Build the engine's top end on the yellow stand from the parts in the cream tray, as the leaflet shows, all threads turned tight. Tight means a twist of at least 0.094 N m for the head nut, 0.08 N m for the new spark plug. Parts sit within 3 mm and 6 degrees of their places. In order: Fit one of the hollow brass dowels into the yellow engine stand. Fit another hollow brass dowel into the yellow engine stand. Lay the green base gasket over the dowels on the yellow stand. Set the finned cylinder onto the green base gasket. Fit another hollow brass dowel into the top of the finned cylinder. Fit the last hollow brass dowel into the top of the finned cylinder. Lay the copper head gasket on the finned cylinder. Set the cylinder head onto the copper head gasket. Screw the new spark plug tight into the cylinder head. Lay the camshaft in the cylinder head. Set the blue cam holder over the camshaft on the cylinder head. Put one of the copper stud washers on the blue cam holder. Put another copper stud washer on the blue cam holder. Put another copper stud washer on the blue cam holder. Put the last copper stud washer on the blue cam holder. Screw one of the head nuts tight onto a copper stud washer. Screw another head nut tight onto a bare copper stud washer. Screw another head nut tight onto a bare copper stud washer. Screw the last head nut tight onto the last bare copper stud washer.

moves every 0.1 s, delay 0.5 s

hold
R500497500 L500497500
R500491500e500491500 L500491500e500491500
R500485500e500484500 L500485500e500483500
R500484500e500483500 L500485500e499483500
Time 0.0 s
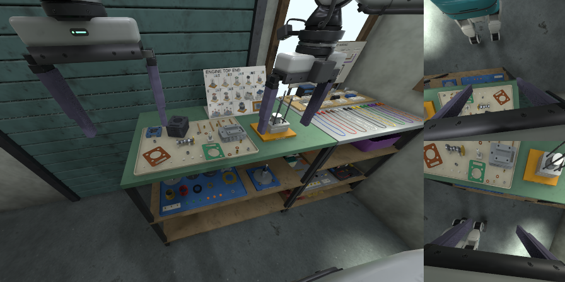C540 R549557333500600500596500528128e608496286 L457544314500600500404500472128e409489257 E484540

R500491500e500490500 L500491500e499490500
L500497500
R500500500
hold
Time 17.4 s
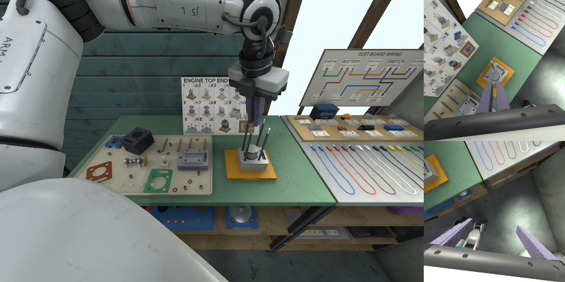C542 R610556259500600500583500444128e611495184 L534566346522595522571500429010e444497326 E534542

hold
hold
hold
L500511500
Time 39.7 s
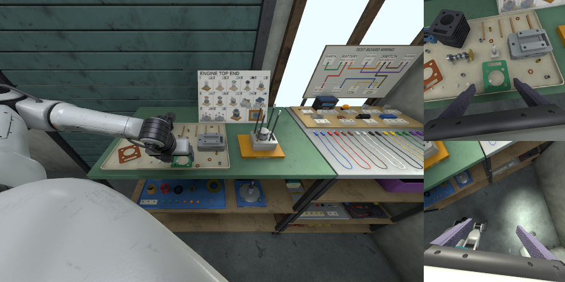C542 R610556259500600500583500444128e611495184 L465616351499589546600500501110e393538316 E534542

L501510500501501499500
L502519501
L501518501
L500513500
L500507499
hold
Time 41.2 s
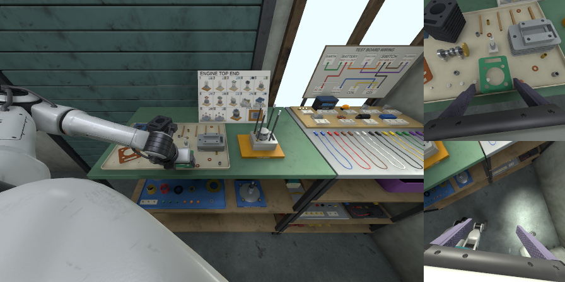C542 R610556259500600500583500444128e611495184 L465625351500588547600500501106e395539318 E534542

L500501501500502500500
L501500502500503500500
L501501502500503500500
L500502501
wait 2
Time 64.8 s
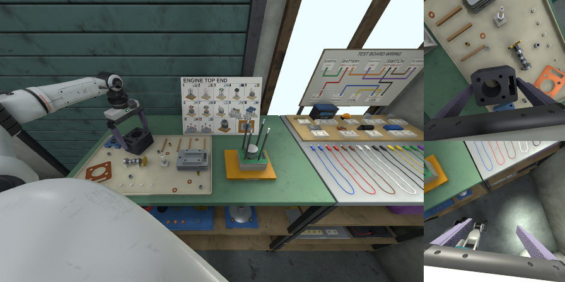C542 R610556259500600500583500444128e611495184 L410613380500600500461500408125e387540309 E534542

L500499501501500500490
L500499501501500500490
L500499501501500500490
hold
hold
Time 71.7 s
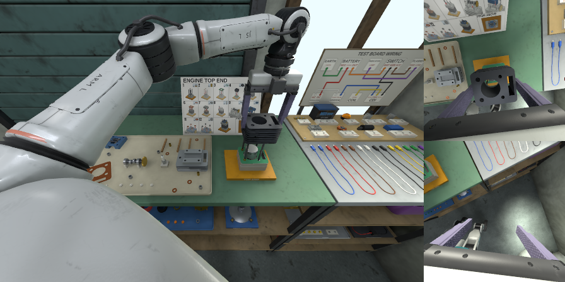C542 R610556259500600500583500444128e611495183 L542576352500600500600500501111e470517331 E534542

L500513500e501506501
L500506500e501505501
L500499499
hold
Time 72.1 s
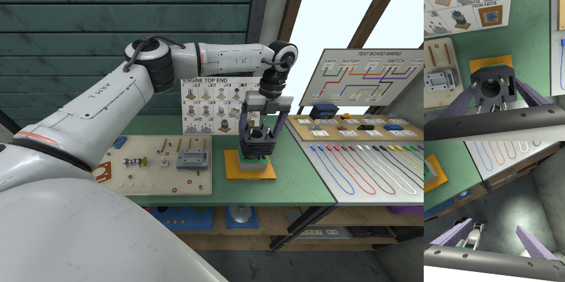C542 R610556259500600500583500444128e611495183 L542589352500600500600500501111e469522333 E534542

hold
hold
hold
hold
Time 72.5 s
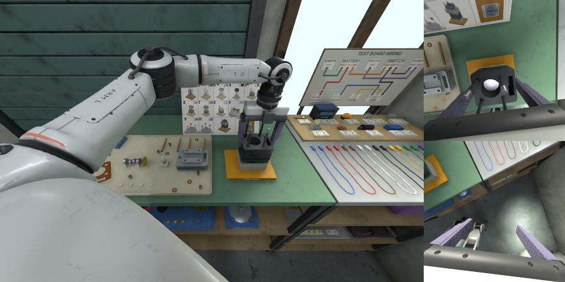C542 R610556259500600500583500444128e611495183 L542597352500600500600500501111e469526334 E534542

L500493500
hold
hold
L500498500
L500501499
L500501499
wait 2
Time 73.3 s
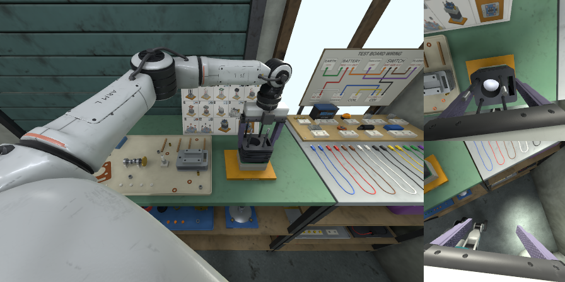C542 R610556259500600500583500444128e611495183 L542598352500600500600500501111e469526334 E534542

L500500499500500500512
hold
hold
hold
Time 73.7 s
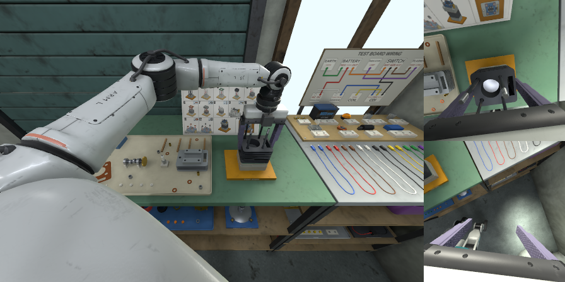C542 R610556259500600500583500444128e611495183 L543600352500600500600500501111e469527334 E534542

hold
hold
hold
hold
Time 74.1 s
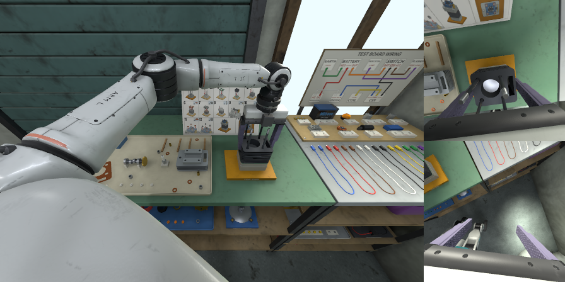C542 R610556259500600500583500444128e611495184 L543600352500600500600500501121e470527334 E534542

hold
hold
hold
L500502501
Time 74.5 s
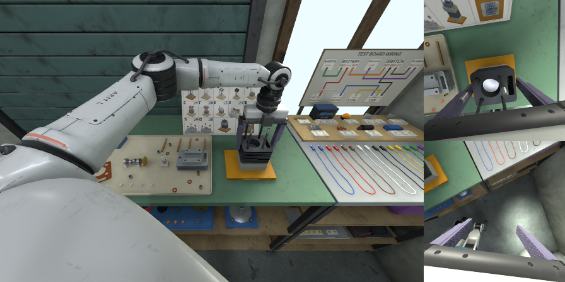C542 R610556259500600500583500444128e611495184 L543600352500600500600500501123e470527334 E534542

hold
L500501501
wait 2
L500487500e499490498
L500474500
L500463500
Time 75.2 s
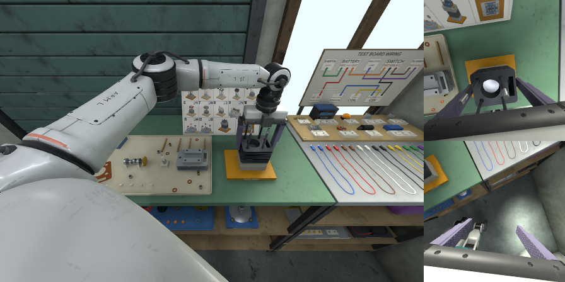C542 R610556259500600500583500444128e611495184 L543600353500600500600500501123e470528334 E534542

L500458499
L500456499
L499455500
L498455500
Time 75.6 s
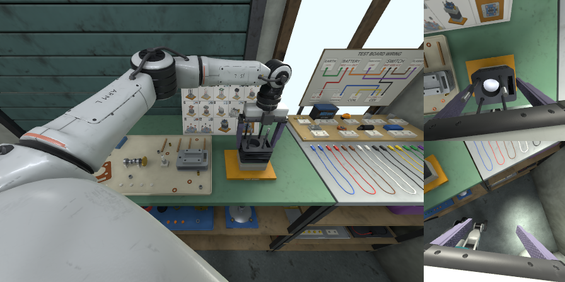C542 R610556259500600500583500444128e611495184 L543596353500600500600500501123e470526334 E534542

L496458499500500500460
L482467495500500500460
L466478492500500500460
L454490490500500500460
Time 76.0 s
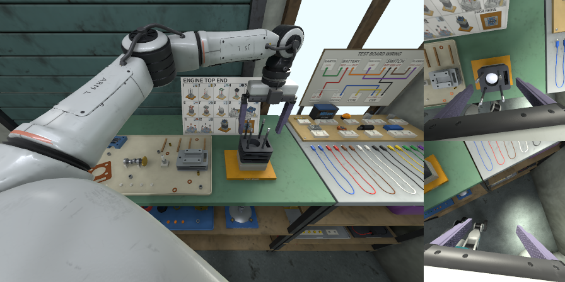C542 R610556259500600500583500444128e611495184 L543581353500600501600500501123e470518332 E534542

L449500488499500500460
L449511487499500500460
L451521488499500501460
L456530489499500501460
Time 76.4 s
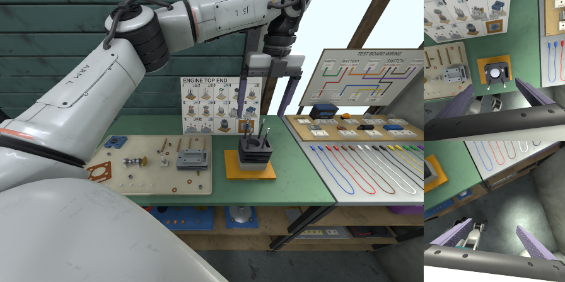C542 R610556259500600500583500444128e610495184 L539563352500600501600500501120e468510330 E534542

L461537490e458517498
L465542491e462517496
L468545492499500501460
L470546493500500500478
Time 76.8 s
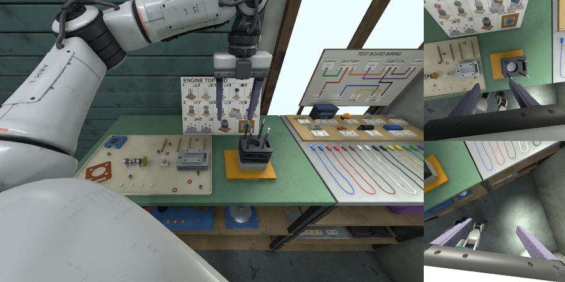C542 R610556259500600500583500444128e611495184 L515563346501600501600499501083e445510333 E534542

L473545493500500500500
L478541494
L485536496
L492533498
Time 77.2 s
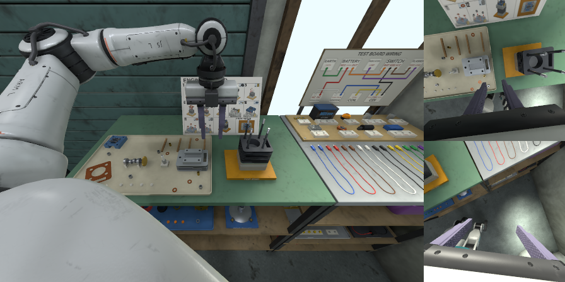C542 R610556259500600500583500444128e611495184 L499580342501600500600499501043e426518332 E534542

L497531500
L499528500
L500523500
L500513500
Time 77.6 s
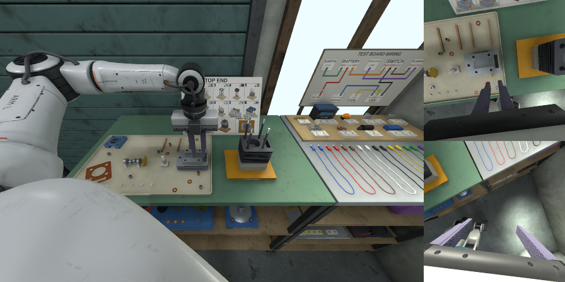C542 R610556259500600500583500444128e611495184 L488599339500600500600500501022e414527330 E534542

hold
L500500500
L500500500
hold
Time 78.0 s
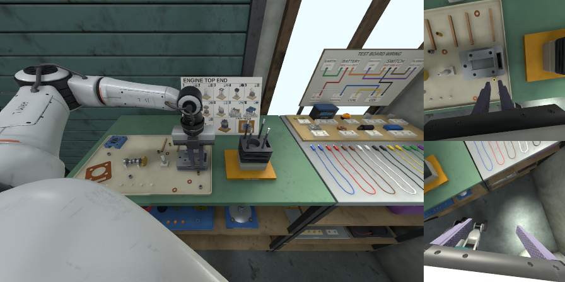C542 R610556259500600500583500444128e611495184 L486612339500600500600500501022e412532330 E534542

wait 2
L500507500e503499501
L500514500e502500501
L500518501
L500518500
L500515499
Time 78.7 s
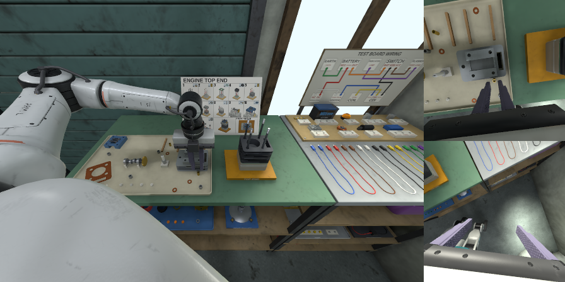C542 R610556259500600500583500444128e611495184 L486614339500600500600500501022e413534330 E534542

L500511500
hold
hold
L500500500500500500478
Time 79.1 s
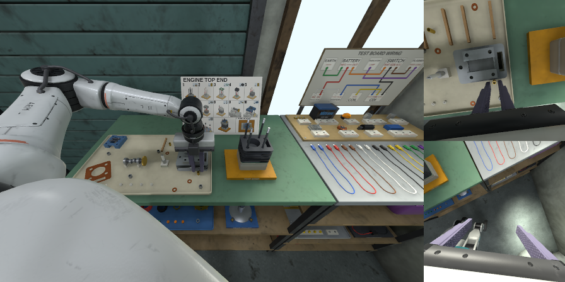C542 R610555259500600500583500444128e611495184 L486619339500600500600500501022e413534330 E534542

hold
hold
hold
hold
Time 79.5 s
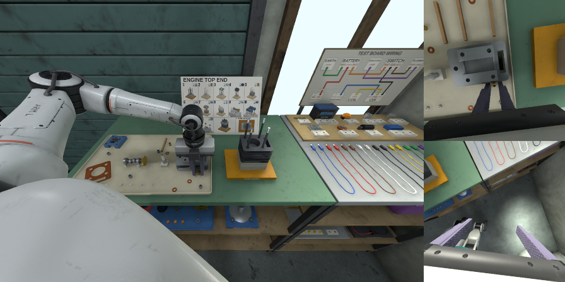C542 R610555259500600500583500444128e611495184 L486624339500600500600500501022e414535331 E534542

hold
hold
hold
L500488500
L500476500
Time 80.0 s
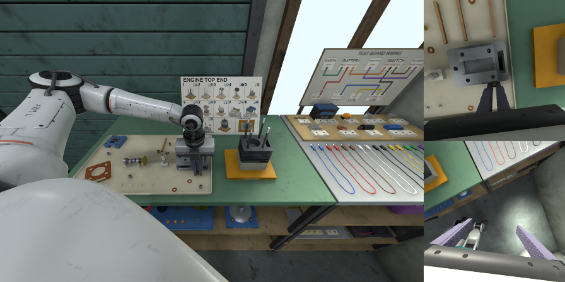C542 R610555259500600500583500444128e611495184 L486624339500600500600500501010e414535331 E534542

L500466500
L500460500
L501457500
L503458500e502483499
L512460502
L524462504
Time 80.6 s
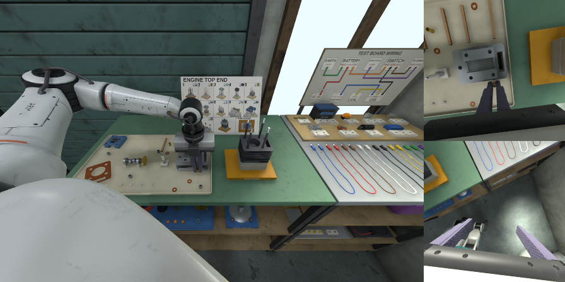C542 R610555259500600500583500444128e611495184 L486617339500600500600500501010e413534330 E534542

L534467505500501501500
L541470506
L544471506500501500500
L543471506
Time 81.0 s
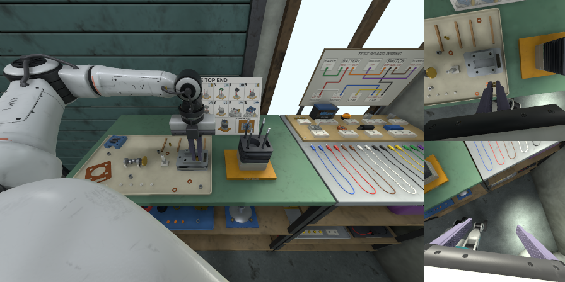C542 R610556259500600500583500444128e611495184 L488599339501600500600499501010e412529329 E534542

L543471506
L543471506500501499500
L542473506
L539476506
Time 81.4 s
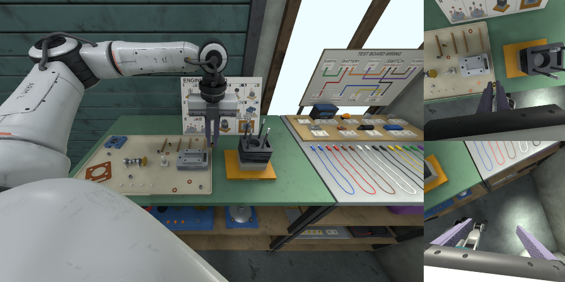C542 R610556259500600500583500444128e611495184 L503584341499600500600501500010e426521333 E534542

L529487505
L518499503501501499500
L507504502
hold
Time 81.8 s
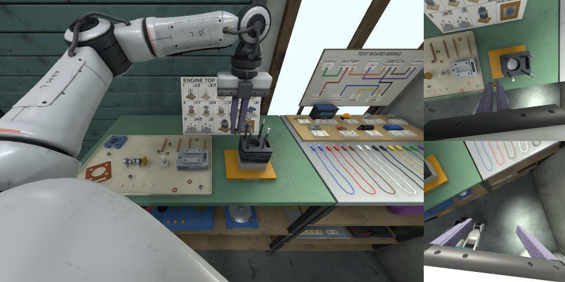C542 R610556259500600500583500444128e611495184 L522571344499600499600501499010e446514334 E534542

hold
L500500500
hold
hold
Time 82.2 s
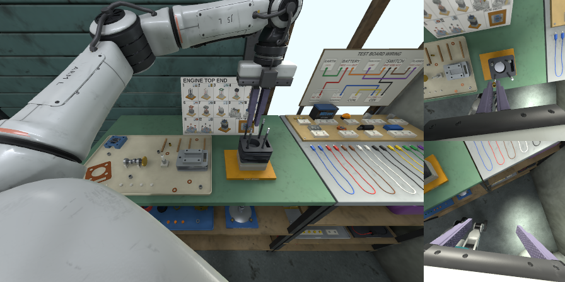C542 R610556259500600500583500444128e611495184 L533567345500600500600500497010e460512332 E534542

L500503500
L500506500500499501500
L500507500
L500506500
L500504500
hold
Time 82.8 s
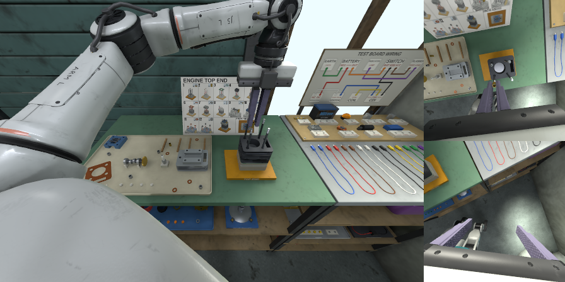C542 R610556259500600500583500444128e611495184 L533567346500600500600500498010e460512332 E534542

hold
L500503500
L500502501
hold
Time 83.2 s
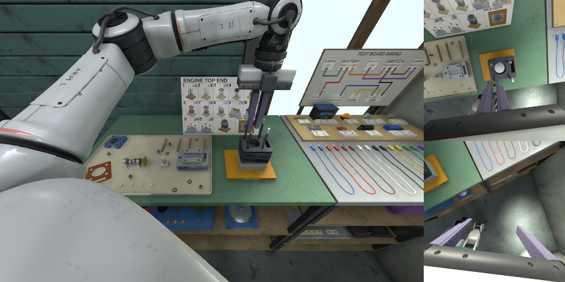C542 R610556259500600500583500444128e611495184 L533569346500600500600500499010e460513333 E534542

L500501502
hold
L500501502
hold
L500501500
L500501499
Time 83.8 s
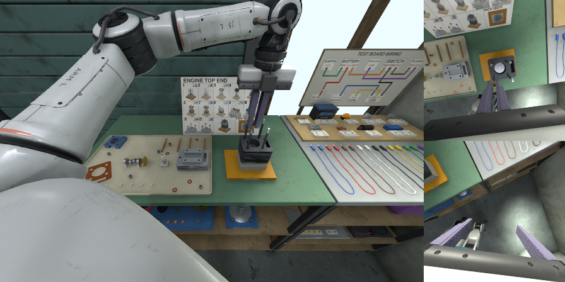C542 R610556259500600500583500444128e611495184 L533569346500600500600500498010e460513333 E534542

L500502498
L500503498
L500504498
hold
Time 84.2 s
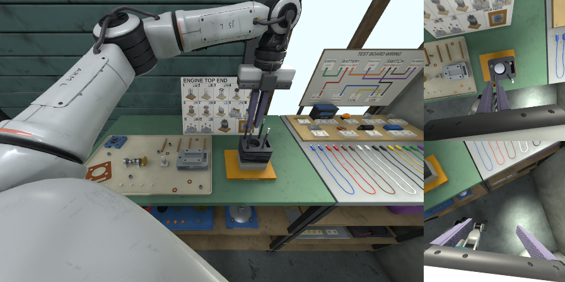C542 R610556259500600500583500444128e611495184 L533569346500600500600500498010e461513333 E534542

L500504498
hold
hold
L500503498
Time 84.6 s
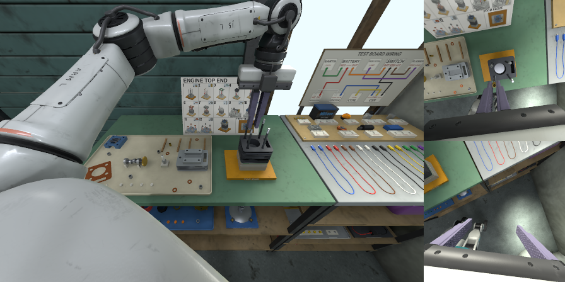C542 R610556259500600500583500444128e611495184 L533569346500600500600500499010e460513333 E534542

L500502497
L500501497
L500501497
hold
L500500498
hold
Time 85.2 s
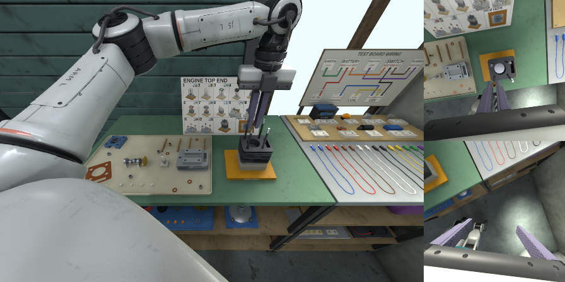C542 R610556259500600500583500444128e611495184 L533569346500600500600500499010e460513333 E534542

L500500499
L500500500
hold
L500501501
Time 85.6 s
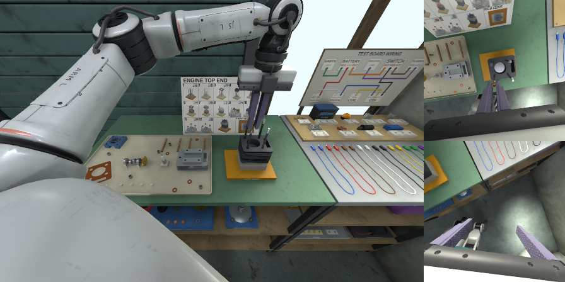C542 R610556259500600500583500444128e611495184 L533569345499600500600501499010e460513333 E534542

L500503501
hold
hold
hold
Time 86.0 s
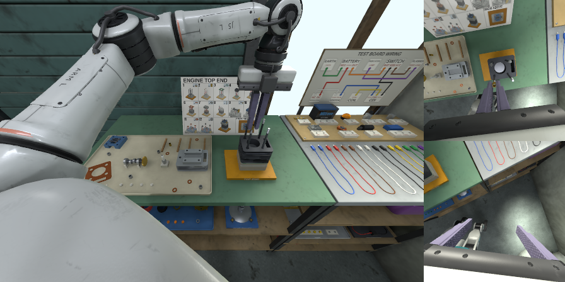C542 R610556259500600500583500444128e611495184 L533569345499600500600501498010e460513333 E534542

L500510500e497500500
L500521501
L501531501
L501536501
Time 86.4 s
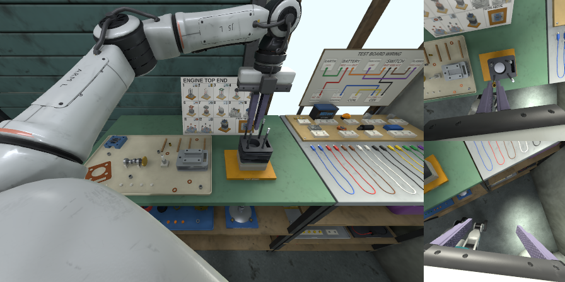C542 R610556259500600500583500444128e611495184 L533570345499600500600501498010e460513333 E534542

L500534500
L500528500
L500519500
L500512500
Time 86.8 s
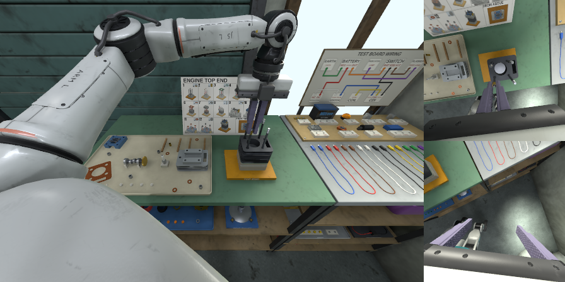C542 R610556259500600500583500444128e611495184 L533576345499600500600501498010e460514333 E534542

L500508500
L500506500
L500503500
hold
